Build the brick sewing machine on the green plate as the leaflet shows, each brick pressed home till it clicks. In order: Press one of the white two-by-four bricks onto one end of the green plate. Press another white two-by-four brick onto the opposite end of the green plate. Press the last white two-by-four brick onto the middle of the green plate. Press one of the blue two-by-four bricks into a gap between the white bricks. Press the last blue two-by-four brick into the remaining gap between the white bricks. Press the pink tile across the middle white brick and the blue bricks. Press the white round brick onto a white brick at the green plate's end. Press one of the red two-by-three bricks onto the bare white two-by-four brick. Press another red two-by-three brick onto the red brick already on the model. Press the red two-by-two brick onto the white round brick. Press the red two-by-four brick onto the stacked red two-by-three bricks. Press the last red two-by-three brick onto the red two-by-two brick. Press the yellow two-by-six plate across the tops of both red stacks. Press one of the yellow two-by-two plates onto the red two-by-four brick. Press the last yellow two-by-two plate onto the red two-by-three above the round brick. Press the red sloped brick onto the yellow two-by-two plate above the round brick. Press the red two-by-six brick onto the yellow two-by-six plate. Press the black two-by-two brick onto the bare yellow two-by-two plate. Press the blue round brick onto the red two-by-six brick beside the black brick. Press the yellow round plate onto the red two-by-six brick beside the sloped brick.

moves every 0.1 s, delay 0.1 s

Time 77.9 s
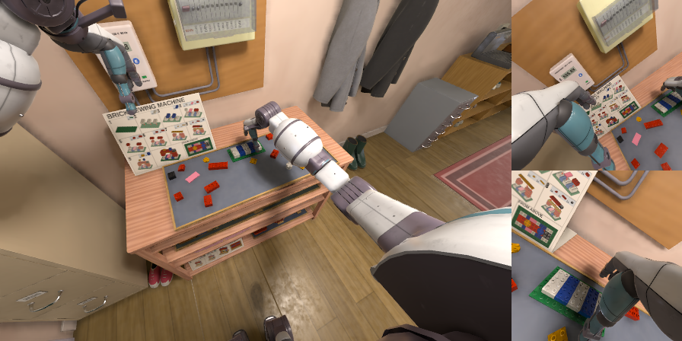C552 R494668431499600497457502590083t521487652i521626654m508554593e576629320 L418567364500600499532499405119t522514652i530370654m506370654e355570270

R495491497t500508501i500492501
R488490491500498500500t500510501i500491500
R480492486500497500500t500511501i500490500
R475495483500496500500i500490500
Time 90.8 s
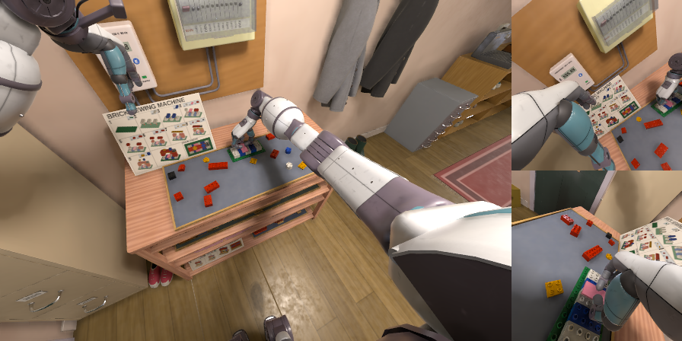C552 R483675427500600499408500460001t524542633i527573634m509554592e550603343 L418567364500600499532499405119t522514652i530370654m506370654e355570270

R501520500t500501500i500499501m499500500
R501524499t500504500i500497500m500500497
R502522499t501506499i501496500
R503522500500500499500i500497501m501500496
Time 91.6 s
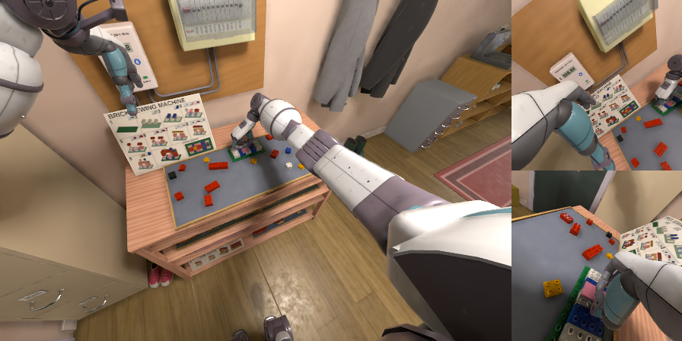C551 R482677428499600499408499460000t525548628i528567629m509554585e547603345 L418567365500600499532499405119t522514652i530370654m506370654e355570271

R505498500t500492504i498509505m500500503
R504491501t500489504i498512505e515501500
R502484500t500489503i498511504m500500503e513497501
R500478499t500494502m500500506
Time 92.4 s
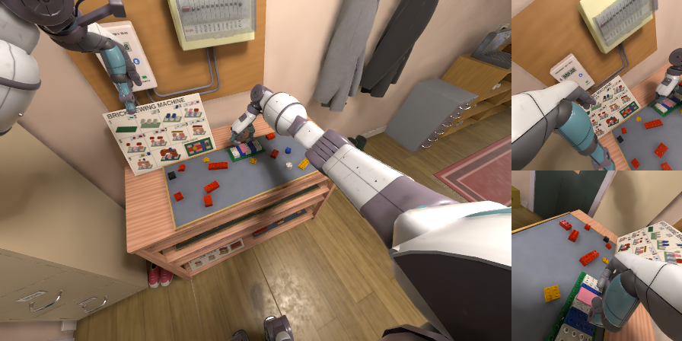C551 R483667427500600500408500460010t524536634i526580635m509554593e554602344 L418566364500600499532499405119t522514652i530370654m506370654e355570270

hold
hold
hold
R500502498
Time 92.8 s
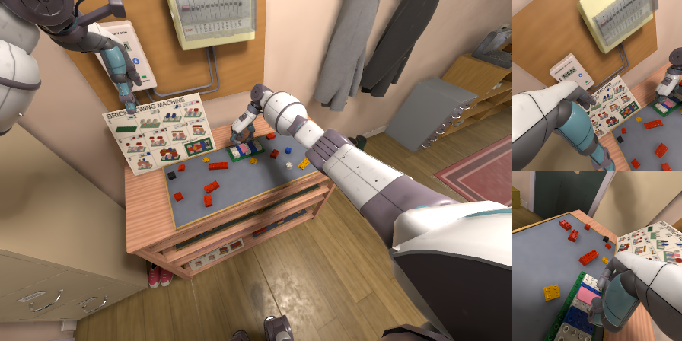C551 R483667427500600500408500460010t524536634i526580635m509554593e554602344 L418566364500600499532499405119t522514652i530370654m506370654e355570270

hold
R500502499
hold
hold
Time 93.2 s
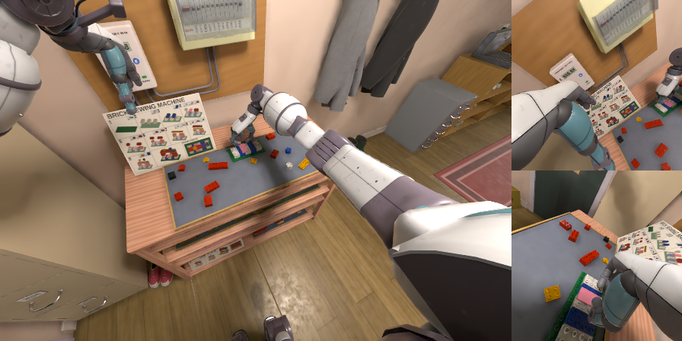C552 R483668427500600500408500460010t524536634i526580635m509554593e555603343 L418567364500600499532499405119t522514652i530370654m506370654e355570270

hold
Rt500497505i499505507m499500505
Rt500484515i500520517m499503524
Rt502465519i504537518m498528550
R500501500t499461513i505537510m500567553
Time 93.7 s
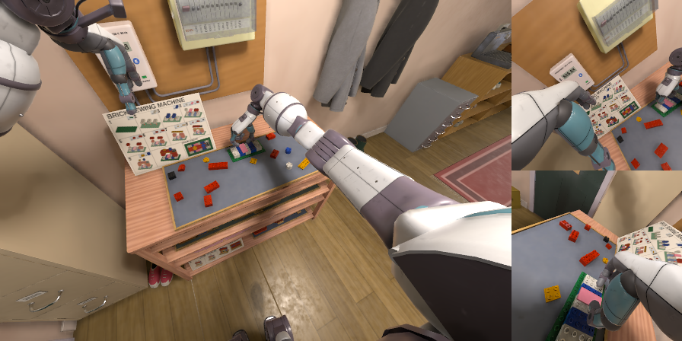C552 R483668426500600500408500460058t525511652i527611655m506568634e555603343 L418567364500600499532499405119t522514652i530370654m506370654e355570270

Rt497468503i506524502m501563533
Rt496483499i505509500m503546510
Rt498492498i504505499m502520500
hold
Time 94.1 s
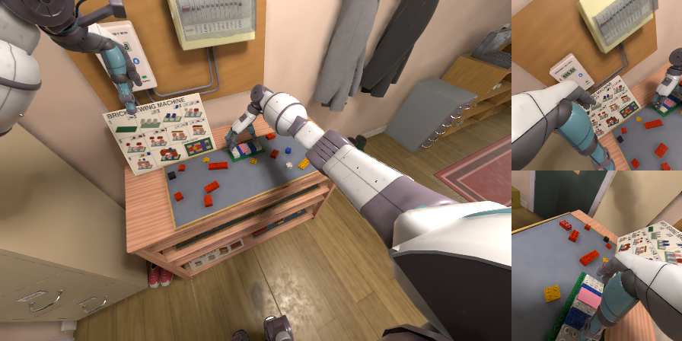C552 R483668427500600500408500460119t521487652i533627655m509628655e555603343 L418567364500600499532499405119t522514652i530370654m506370654e355570270

hold
R501497499t500504501i500499500m500499500
R503493498t500509502i500495501m500495500
R508490496t500512501i500492500m500492500
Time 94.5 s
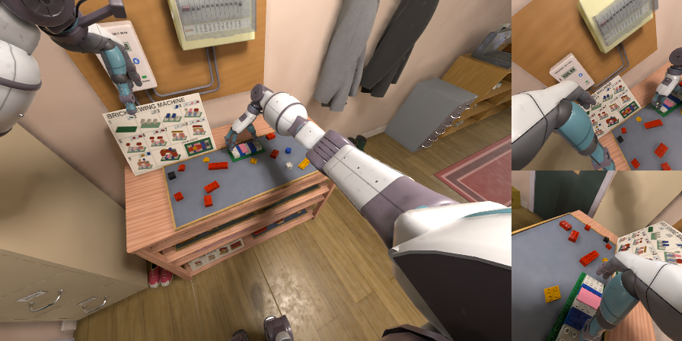C552 R484666426500600500408500460116t521491653i534626655m509628654e556603343 L418567364500600499532499405119t522514652i530370654m506370654e355570270

R514491493t500512501i500491500m500490500
R519493490t500511500i500490500m500490500
R523496489t500511500i500490500m500489500
R524497489t500511500i500489500m500489500
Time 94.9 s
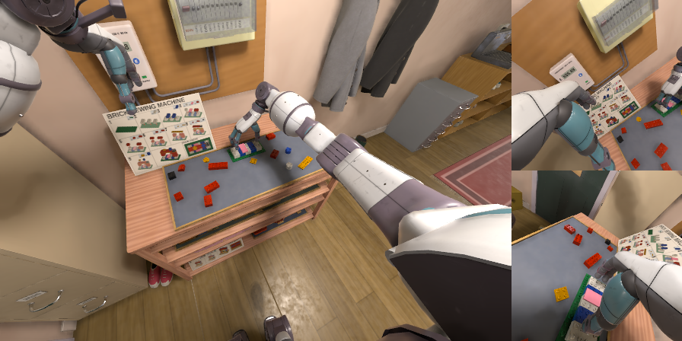C552 R492663422500600500408500460085t521507653i534612655m509613654e566606341 L418567364500600499532499405119t522514652i530370654m506370654e355570270

R524499488499499500500t500511500i500489500m500489500
R524499488t500510500i500490500m500489500
R524500488t500509500i500490500m500489500
R524501488t500508500i500489500m500489500
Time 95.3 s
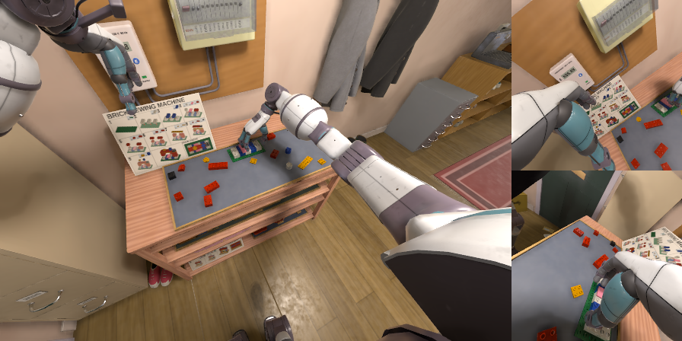C552 R503662417501600500409501459059t521519653i534598655m509599655e578609336 L418567364500600499532499405119t522514652i530370654m506370654e355570270

R525501489500499500500t500508500i500489500m500489500
R525501489t500502500i500495500m500495500
R524501488t500502500i500497500m500496500e525501490
R524502488499499500500t500499500m500499500e525500490
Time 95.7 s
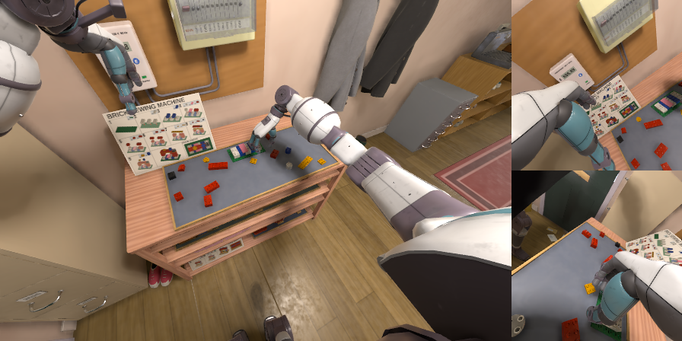C552 R513663412501600500409501458046t521524653i534590655m509591654e588611332 L418567364500600499532499405119t522514652i530370654m506370654e355570270

R524501489t500504499i500496499m500497499
R524502488t500502500i500499500m500499500
R525501488t500504500i500498500m500498500
R525501488t500500501i500501500m500500501
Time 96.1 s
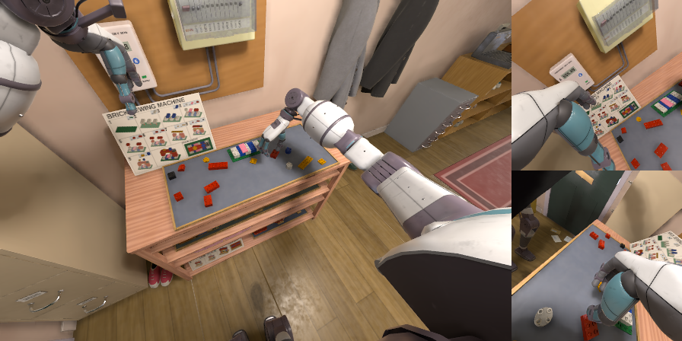C552 R524663407500600500409500458041t522527653i534588654m509589654e599611327 L418567364500600499532499405119t522514652i530370654m506370654e355570270

R524502488t500499500i500501500
R524503488499499500500t500499500m500501500
R524503489
R524505489
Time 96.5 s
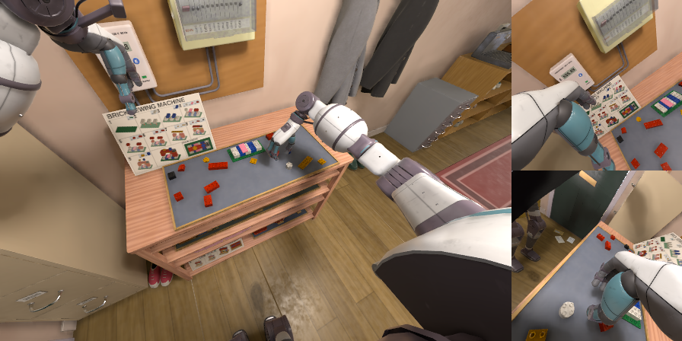C552 R534664402500600500410500457043t521526653i534589654m509590655e608611321 L418567364500600499532499405119t522514652i530370654m506370654e355570270

R523507489500499500500
R519510491
R514511494
R507511497
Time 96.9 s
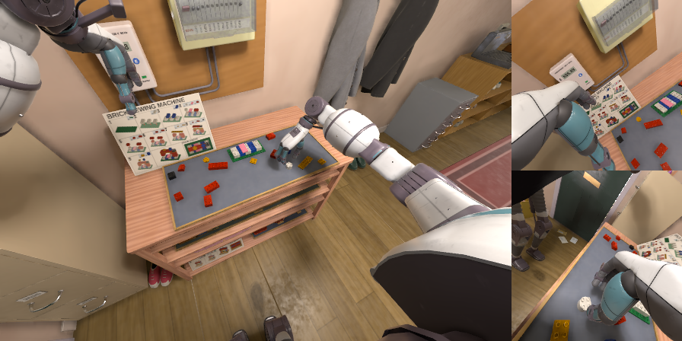C551 R541668398500600500410500456043t521526653i534589654m509590654e614611317 L418567364500600499532499405119t522514652i530370654m506370654e355570270

R502509498
R500506499
R500502500
hold
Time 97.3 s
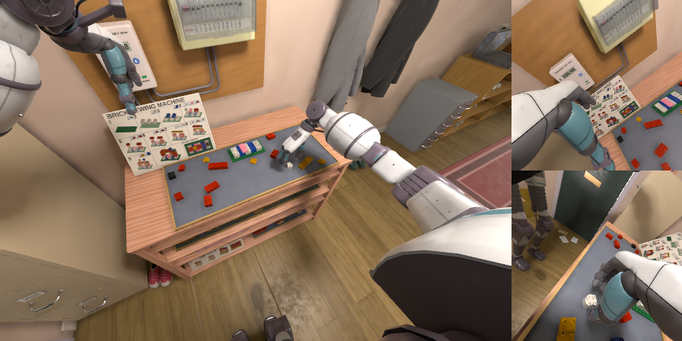C552 R542670398500600500410500456043t521526653i534589654m509590654e614612316 L418567364500600499532499405119t522514652i530370654m506370654e355570270

hold
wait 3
R500499501
hold
hold
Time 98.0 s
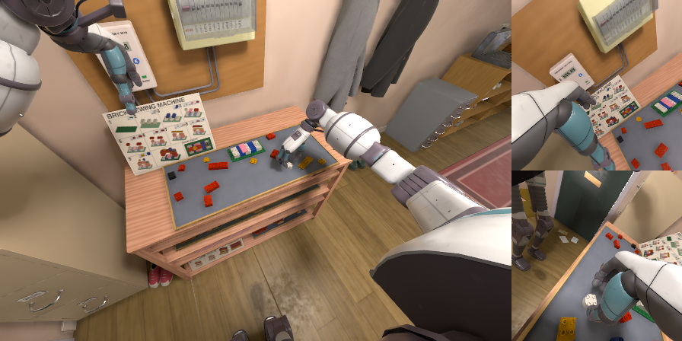C552 R542670398500600500410500456043t521526653i534589654m509590654e614611316 L418567364500600499532499405119t522514652i530370654m506370654e355570270

hold
R499505500
R499511500
R499514500
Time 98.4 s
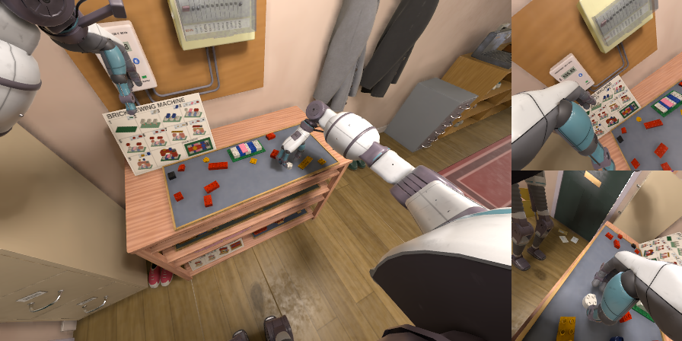C551 R541672398500600500410500456043t521526653i534589654m509590654e613612316 L418567364500600499532499405119t522514652i530370654m506370654e355570270

R500514500t500503500i500499500m500498500
R501511500t500504500
R501507500t501511498i500495499m500495499
R500503500t500501500i500500501m500499500
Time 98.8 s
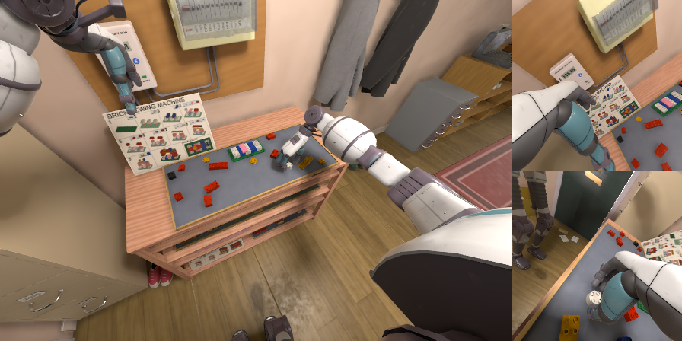C552 R542677398500600500410500456036t522531653i534587654m509587654e612614316 L418567364500600499532499405119t522514652i530370654m506370654e355570270

Rt500498500i500499500
hold
Rt499500500i500497500m500499500
Rt500504500i500496500m500495500
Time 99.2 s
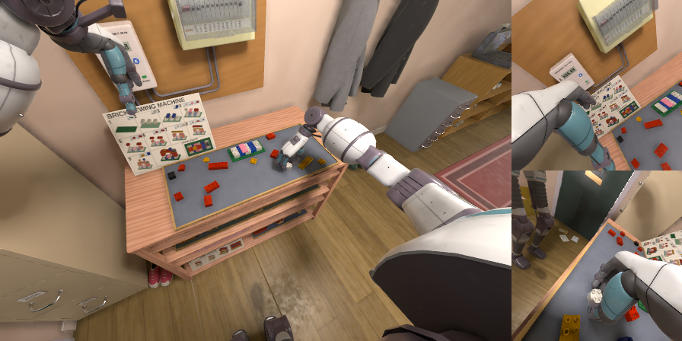C552 R541677398500600500410500456036t521530653i534586654m509587654e612614316 L418567364500600499532499405119t522514652i530370654m506370654e355570270

Ri500496500
Rt500504500i500495500m500495500
Rt500504500i500495500m500495500
Ri500495500m500495500
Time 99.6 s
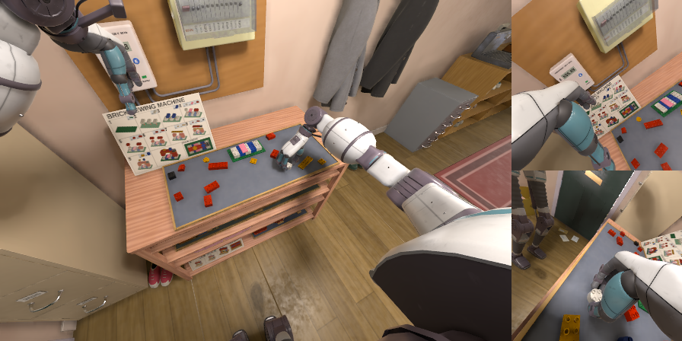C552 R541677398500600500410500456026t522534653i534581655m509581655e612614316 L418567364500600499532499405119t522514652i530370654m506370654e355570270

Rt500500499i500499500m500499500
Rt501513496i499494498m500495497
Rt503527492i498488496m499489495
Rt504535487i498483494m499485493
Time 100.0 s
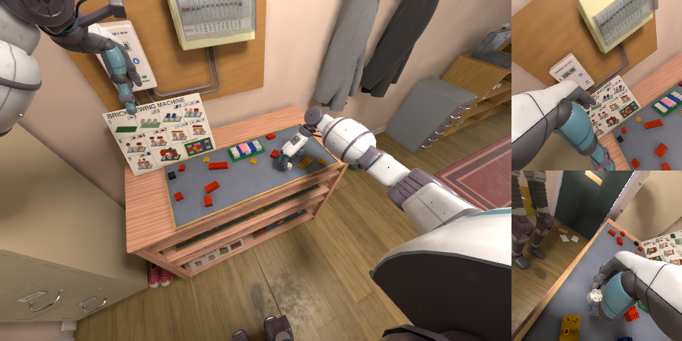C552 R541677398500600500410500456022t522537652i534579654m509579654e612614316 L418567364500600499532499405119t522514652i530370654m506370654e355570270

R499498501t503533488
R495489502500501500500t503533488i497482494m499484493
R489480503500502500500
R474478508500505500500
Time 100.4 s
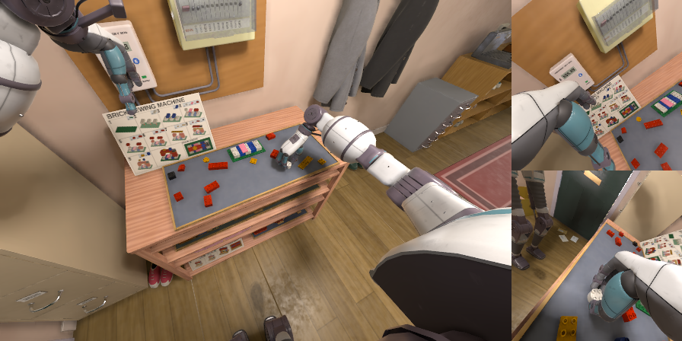C552 R539673399500600500409500458021t521537653i534579654m509579654e612613317 L418567364500600499532499405119t522514652i530370654m506370654e355570270

R459483512500509500500
R450488515500511500500e474503515
R449490516500511500500
R450491516500512500500
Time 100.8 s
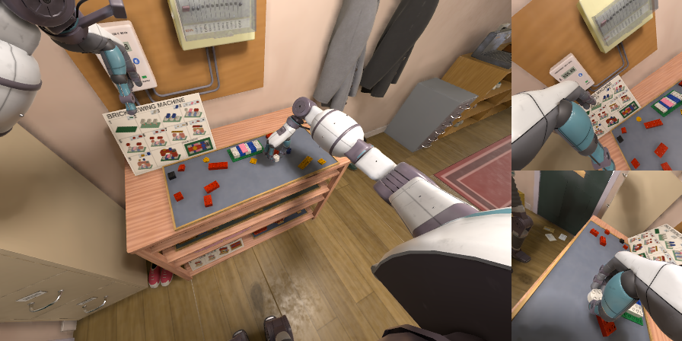C552 R520667405501600499404500471021t521537653i533579654m508579654e601614323 L418567364500600499532499405119t522514652i530370654m506370654e355570270

R450493515500512501500
R449492516501511501500
R449493516501511500500
R449494515501512500500
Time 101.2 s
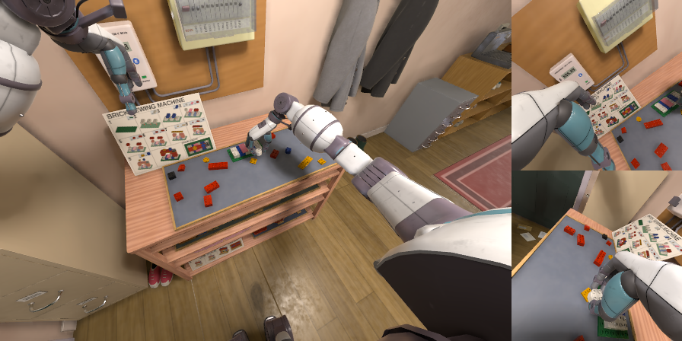C551 R498664412501600499401501488021t521537653i533579654m508579654e586615329 L418567364500600499532499405119t522514652i530370654m506370654e355570270

R448495515501512501500
R449498516501512501500
R452501515501511500500
R465510510501507500500
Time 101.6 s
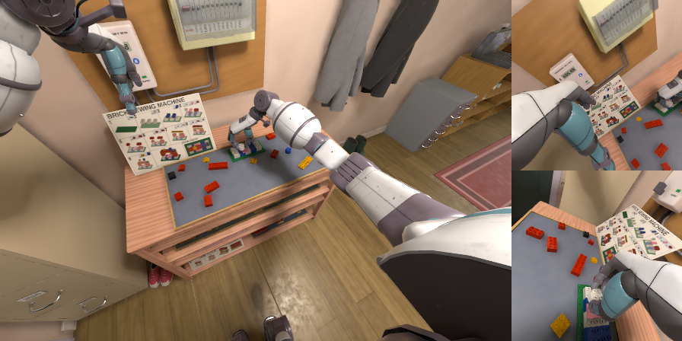C552 R475663419500600498400501506021t521537653i533579654m508579654e571615333 L418567364500600499532499405119t522514652i530370654m506370654e355570270

R480516506501504500500
R493513503
R499505501
hold
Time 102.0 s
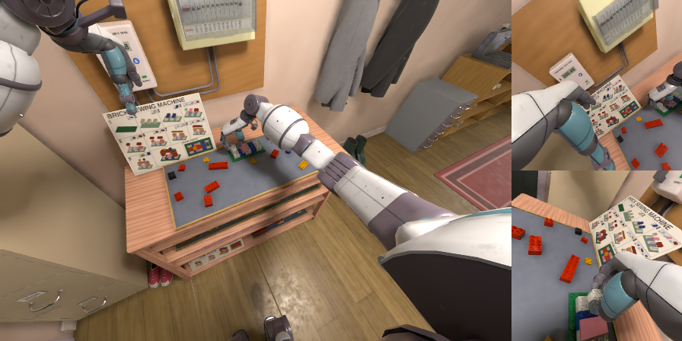C552 R472667420501600499400501509021t521537653i533579654m508579654e565616334 L418567364500600499532499405119t522514652i530370654m506370654e355570270

R501501499
hold
hold
R502504501499499501500
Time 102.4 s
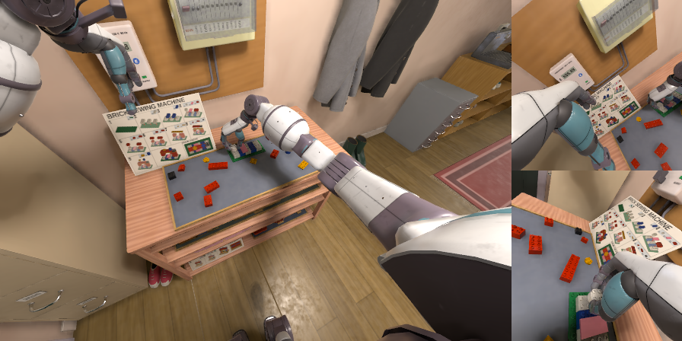C552 R472667420500600499400500508021t521537653i533579654m508579654e566616333 L418567364500600499532499405119t522514652i530370654m506370654e355570270

R503508502498497502500
R502508502498498501500
R501505501
R500503500
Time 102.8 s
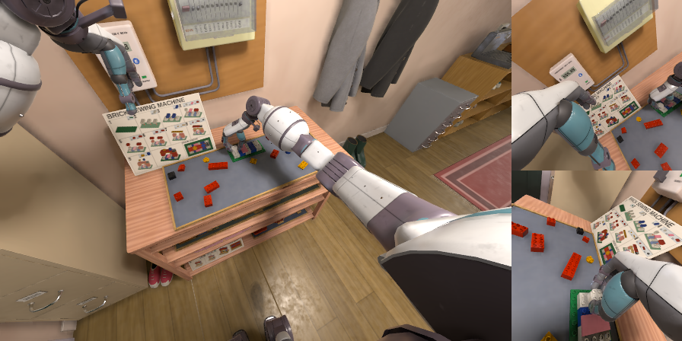C552 R473670421499600497400499506021t521537653i533579654m508579654e564616334 L418567364500600499532499405119t522514652i530370654m506370654e355570270

R500503500
R500502500
R499503500
R499504500
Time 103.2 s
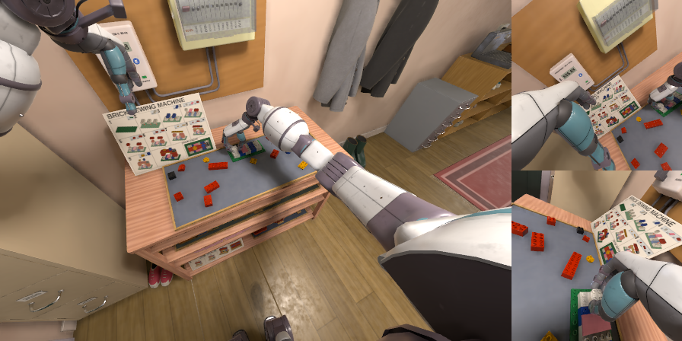C551 R473670421499600497400499506021t521537653i533579654m508579654e564616334 L418567364500600499532499405119t522514652i530370654m506370654e355570270

R500506499
R500510499
R500514500
R500517500
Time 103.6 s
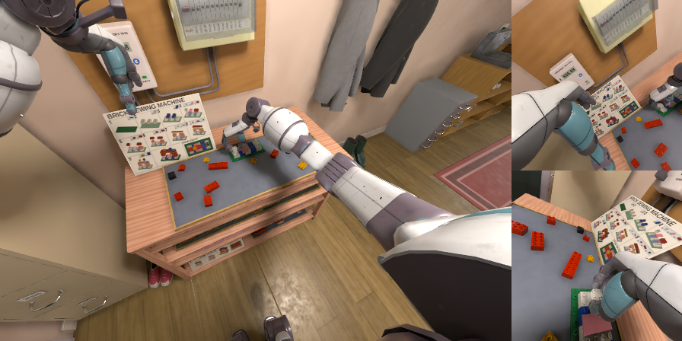C551 R472671421499600497400499506021t521537653i533579654m508579653e563617334 L418567365500600499532499405119t522514652i530370654m506370654e355570270

R500519500
R500520500
hold
hold
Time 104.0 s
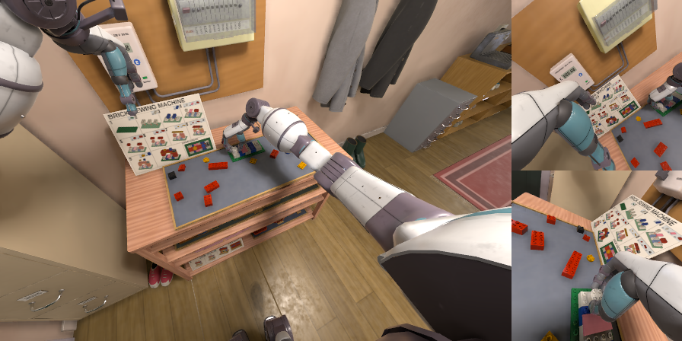C551 R472672422499600498400499506021t521537652i533579654m508579653e562617335 L418567365500600499532499405119t522514652i530370654m506370654e355570271

hold
R500510500t503526492i498487496m500488496
R500502500t501509498i499496499m500496499e505499500
R500500500t500499500i500501500m500499500
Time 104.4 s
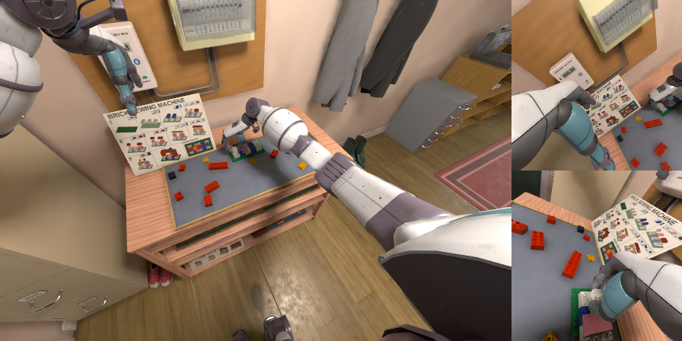C552 R473671421500600497400500506023t521536653i533579654m508579654e564616334 L418567364500600499532499405119t522514652i530370654m506370654e355570270

Rm500501500
R500500499i500501500
R500497500
R502487500t500499500i500502500m500502500
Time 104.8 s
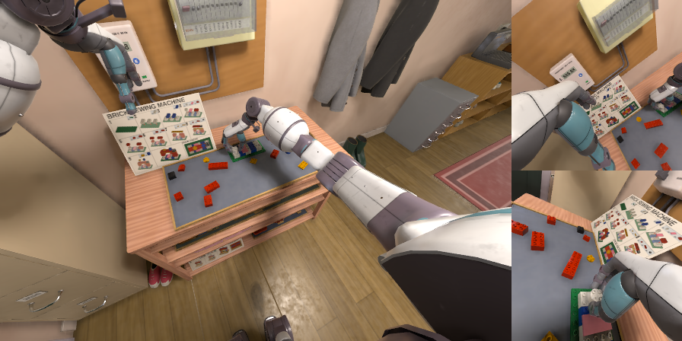C551 R473671421499600497400499506026t521534653i534581655m508580654e564616334 L418566364500600499532499405119t522514652i530370654m506370654e355570270

R507476500500501500500t500495500i500506500m500506500
R525477500500505500500t500491500i500510500m500511500
R545485499500510500500t500493500i500507500m500507500
R556495498500513500500i500503500
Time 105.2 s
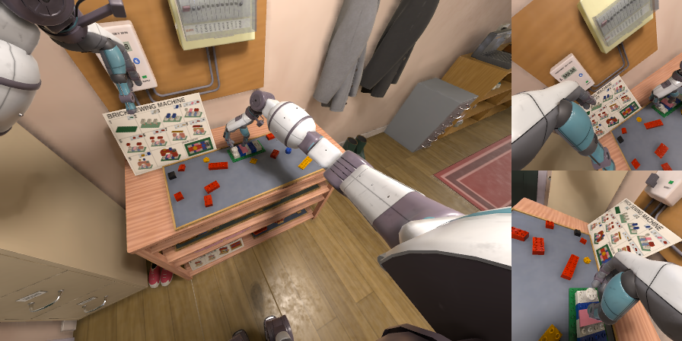C552 R483662421499600498401500514042t521527653i534590655m508590654e576616332 L418567364500600499532499405119t522514652i530370654m506370654e356570270

R558500498500513500500
R557504499500513500500
R555506499500513500500
R554509498500513499500
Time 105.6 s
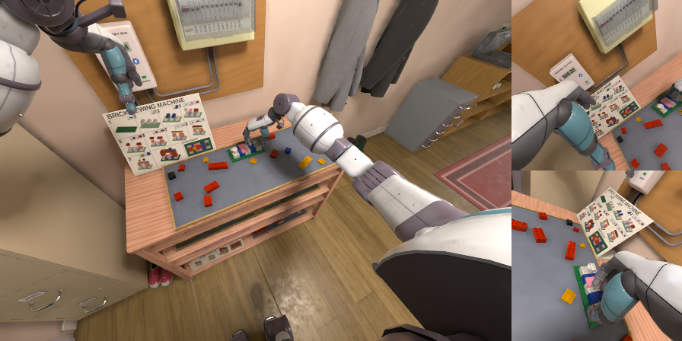C552 R507662420499600499406499533043t521526653i534590655m508590654e596618323 L418567364500600499532499405119t522514652i530370654m506370654e355570270

R552512499501513499500
R540517499501510499500
R524520499500505500500m501500500
R510514500
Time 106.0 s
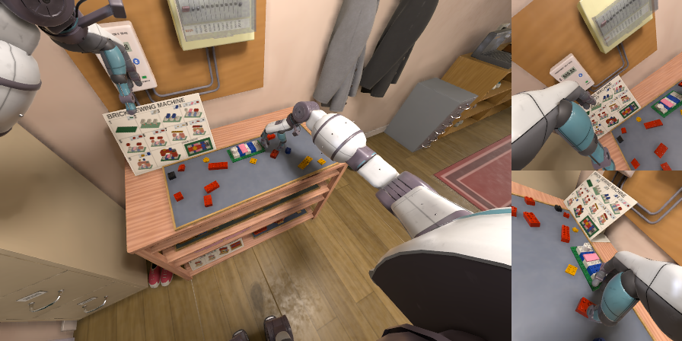C551 R524669420499600500411499546043t521526653i534590655m509590654e607619315 L418567364500600499532499405119t522514652i530370654m506370654e355570270

Re503498500
R499501500500500499500
hold
hold
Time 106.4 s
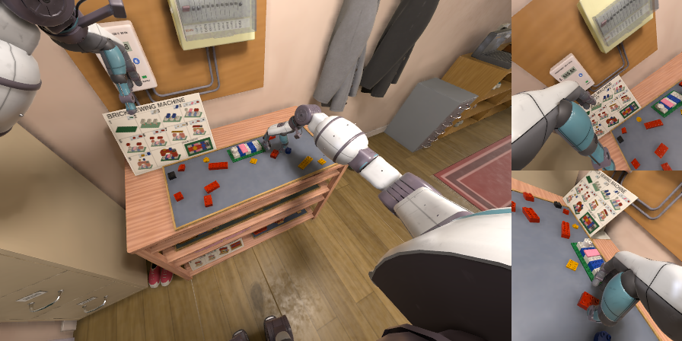C552 R525670420500600500411500546043t521526653i534590655m509590654e608618315 L418567364500600499532499405119t522514652i530370654m506370654e355570270

hold
hold
R500506500
R501511500500501500500
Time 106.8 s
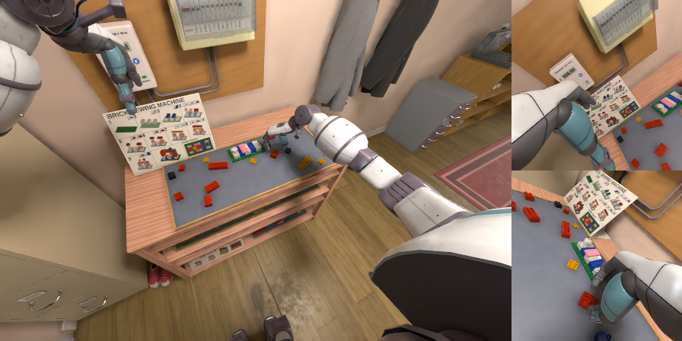C552 R525671420500600500411500546043t521526653i534590655m509590654e608618315 L418567364500600499532499405119t522514652i530370654m506370654e355570270

R501515500
R500514500t500501500i500498500m500499500
R500512500t500502500
R500508500t501513498i499493499m499494499
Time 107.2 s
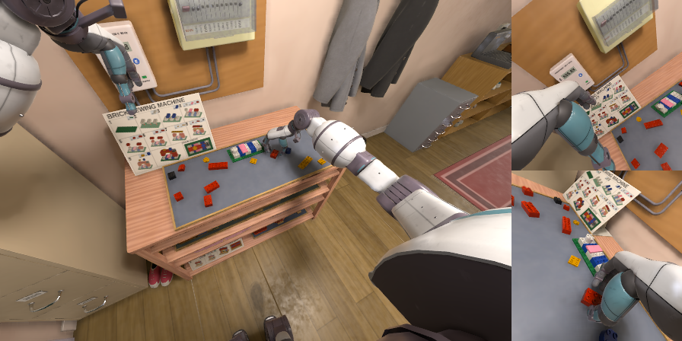C552 R525676420500600500412500547042t521527653i534589655m509589654e607620314 L418567364500600499532499405119t522514652i530370654m506370654e355570270

R500504500t500502500i500498500m500498500
Rt501507499i500496499m500496499
Rt500495501i501502500m500501501
Rt500499501i500498500m500498501
